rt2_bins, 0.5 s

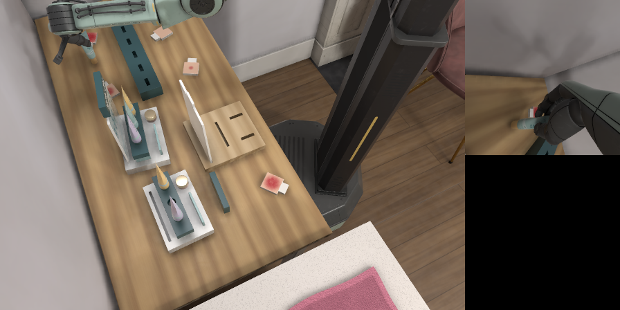R 796 -20 105, -19 -42 -89, 88 -48 3, 8, tips 20 42 148, 31 69 150, 8 68 149, -13 49 75. Base. Camera 249 795 934, 5 -48 -88, -100 -10 0

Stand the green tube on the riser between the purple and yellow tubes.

0 128 128 140 128 128 128 255 128 128 128 128 128 128 128 128 128 128 129 125 128 128 128
